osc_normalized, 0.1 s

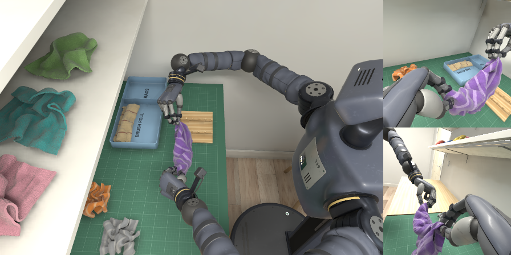R 543 -191 1086, -21 55 -81, 53 76 38, 0, tips 15 40 123, 23 55 124, 6 56 125, -10 43 56, -22 42 51. L 527 -16 1020, -18 -73 -66, -95 29 -7, 0, tips 15 -41 123, 23 -54 125, 6 -55 124, -10 -43 56, -22 -42 51. Base. Camera 463 447 1840, 3 -63 -78, -100 -4 0

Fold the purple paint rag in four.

[0.002, 0.000, -0.061, 0.009, 0.070, -0.078, 1.00, 0.000, 0.000, 0.000, 0.000, 0.000, 0.000, 0.000, 0.000, 0.000, 0.000, 0.000, 0.000, 0.000, 0.000, 0.000, 0.010, 0.004, 0.065, 0.056, -0.062, 0.045, 1.00, 0.000, 0.000, 0.000, 0.000, 0.000, 0.000, 0.000, 0.000, 0.000, 0.000, 0.000, 0.000, 0.000, 0.000, 0.000, 0.000, 0.000, 0.000]
